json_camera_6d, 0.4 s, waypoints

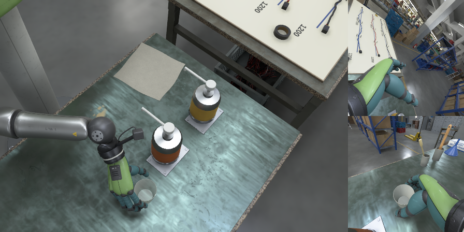R -87 213 935, 48 45 75, -4 87 -49, 78, tips 15 -1 125, 21 91 125, 4 93 125, -12 93 122, -28 95 107. L 84 -497 852, 58 80 -14, -75 45 -49, 96, tips 15 12 123, 21 -106 124, 4 -106 125, -13 -107 122, -28 -104 102. Camera 985, 8 -49 -87
{"right": {"position": [-0.087, 0.213, 0.935], "rotation": [0.876, -0.206, -0.436, -0.041, 0.869, -0.494], "gripper": 0.078, "thumb": [0.015, -0.001, 0.125], "index": [0.021, 0.091, 0.125], "middle": [0.004, 0.093, 0.125], "ring": [-0.012, 0.093, 0.122], "little": [-0.028, 0.095, 0.107]}, "left": {"position": [0.084, -0.497, 0.852], "rotation": [0.331, -0.389, -0.860, -0.746, 0.450, -0.491], "gripper": 0.096, "thumb": [0.015, 0.012, 0.123], "index": [0.021, -0.106, 0.124], "middle": [0.004, -0.106, 0.125], "ring": [-0.013, -0.107, 0.122], "little": [-0.028, -0.104, 0.102]}}

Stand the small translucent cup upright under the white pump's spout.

{"right": {"position": [-0.081, 0.219, 0.945], "rotation": [0.875, -0.206, -0.437, -0.042, 0.868, -0.494], "gripper": 0.066, "thumb": [0.015, 0.004, 0.125], "index": [0.021, 0.084, 0.125], "middle": [0.004, 0.085, 0.125], "ring": [-0.012, 0.085, 0.122], "little": [-0.028, 0.086, 0.109]}, "left": {"position": [0.084, -0.497, 0.852], "rotation": [0.331, -0.389, -0.860, -0.746, 0.450, -0.491], "gripper": 0.096, "thumb": [0.015, 0.012, 0.123], "index": [0.021, -0.106, 0.124], "middle": [0.004, -0.106, 0.125], "ring": [-0.013, -0.107, 0.122], "little": [-0.028, -0.104, 0.102]}}
